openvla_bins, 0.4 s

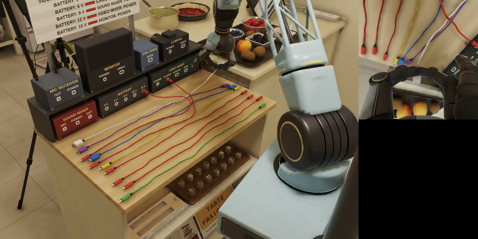R 165 -224 1524, -3 70 71, -93 -28 24, 0, tips 0 -13 158, 30 98 175, 0 7 161, -30 98 175. Camera 832, 0 -81 -59

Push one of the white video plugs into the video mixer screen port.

114 126 123 124 82 96 0 128 129 127 128 126 129 128 127 127 128 126 129
